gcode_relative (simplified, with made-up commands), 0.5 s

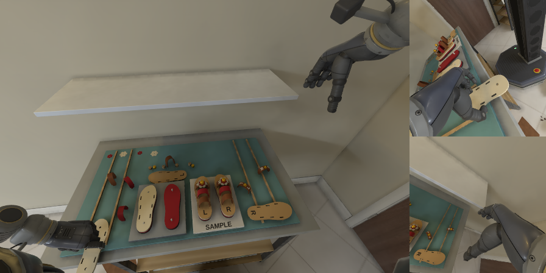R 483 -255 481, 0 0 -100, 100 0 0, 96, tips 15 -12 123, 21 106 124, 4 106 125, -13 107 122, -28 104 102. L 231 394 38, 0 0 -100, -14 99 0, 42, tips 15 -8 118, 15 -86 119, 6 -44 74, -10 -40 66, -21 -39 59. Base. Camera 115 5 668, 73 4 -68, 5 -100 0

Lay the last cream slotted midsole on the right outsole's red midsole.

T2 G91 G1 X-0.4 Y-1.6 Z-17.6 A-0.1 B0.6 C0.5 S35.8
T2 M100 (thumb) 0.0 -4.1 -7.0
T2 M100 (index) 0.1 5.1 -7.2
